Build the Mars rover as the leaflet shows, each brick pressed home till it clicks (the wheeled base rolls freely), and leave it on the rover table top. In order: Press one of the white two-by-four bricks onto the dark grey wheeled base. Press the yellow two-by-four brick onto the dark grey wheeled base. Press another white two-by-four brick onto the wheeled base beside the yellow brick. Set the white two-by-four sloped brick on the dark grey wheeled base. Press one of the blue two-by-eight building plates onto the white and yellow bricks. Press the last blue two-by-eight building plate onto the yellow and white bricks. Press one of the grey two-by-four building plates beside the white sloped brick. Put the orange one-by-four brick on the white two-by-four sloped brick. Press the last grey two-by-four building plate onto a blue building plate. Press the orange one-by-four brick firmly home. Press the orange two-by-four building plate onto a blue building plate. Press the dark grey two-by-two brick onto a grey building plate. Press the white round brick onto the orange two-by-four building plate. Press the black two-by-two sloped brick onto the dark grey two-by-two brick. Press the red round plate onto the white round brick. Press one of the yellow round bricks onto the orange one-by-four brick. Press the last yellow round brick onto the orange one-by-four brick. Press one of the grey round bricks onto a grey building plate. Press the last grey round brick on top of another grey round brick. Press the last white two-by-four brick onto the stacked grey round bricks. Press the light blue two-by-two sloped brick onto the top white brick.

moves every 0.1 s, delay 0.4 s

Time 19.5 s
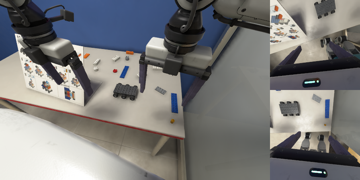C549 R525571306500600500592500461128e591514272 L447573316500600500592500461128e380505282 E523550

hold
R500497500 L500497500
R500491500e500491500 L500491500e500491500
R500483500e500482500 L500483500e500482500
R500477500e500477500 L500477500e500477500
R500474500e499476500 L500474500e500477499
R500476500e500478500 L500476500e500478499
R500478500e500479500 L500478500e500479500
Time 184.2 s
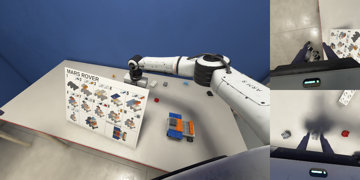C547 R503638364500600500594500467037e561550320 L404566282500600500525500597070e369524220 E485547

R500486500
R500482500
R500484500
R500490500
R500497500
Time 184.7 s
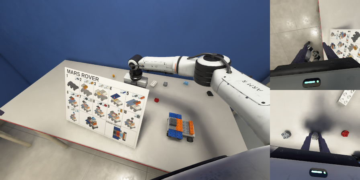C547 R503637364500600500594500467030e561549321 L404566282500600500525500597070e369524220 E485547

hold
hold
R505488495500507500500
R511475489500515500500
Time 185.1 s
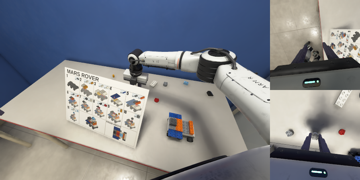C547 R503631364500600500594500467030e563546321 L404566282500600500525500597070e369524220 E485547

R517465483500521500500
R523463477499524500500
R528465471499526500500
R533471467499528500500
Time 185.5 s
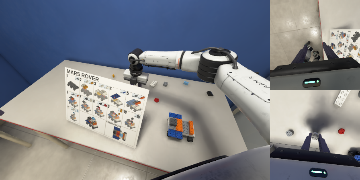C547 R504629363500600500593500463030e564545321 L404566282500600500525500597070e369524220 E485547

R536479464499528500500
R538486462498528500500
R539493460498528499500
R539499460499527499500e541496476
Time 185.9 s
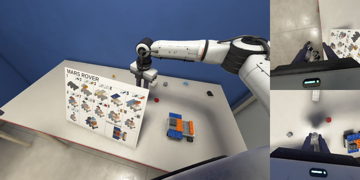C547 R514614354500600501575501433030e580537319 L404566282500600500525500597070e369524220 E485547

R539503460499527500500
R539506460499528500500
R539510461498527499500
R537512463498526499500
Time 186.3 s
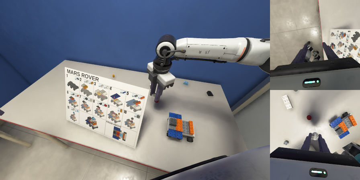C547 R530607337500600501541501409030e600534311 L404566282500600500525500597070e369524220 E485547

R530514470499522500500
R522514477500517500500
R512509487499510499500
hold
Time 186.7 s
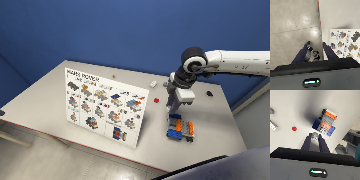C547 R547610320500600501501501400030e618535298 L404567282500600500525500597070e369524220 E485547

hold
R500500500
hold
hold
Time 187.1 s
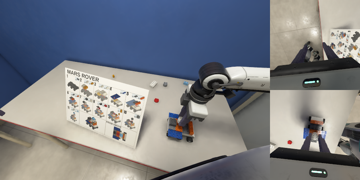C547 R556615310500600500475500403030e627537287 L404567282500600500525500597070e369524220 E485547

hold
R500504501
R501509501
R501509500
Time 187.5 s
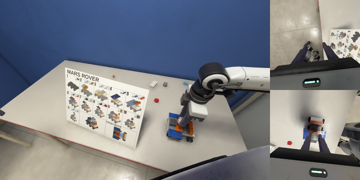C547 R557615310500600500475500403030e627537287 L404567282500600500525500597070e369524220 E485547

R500508500
R499509500
R499511500
R500509500
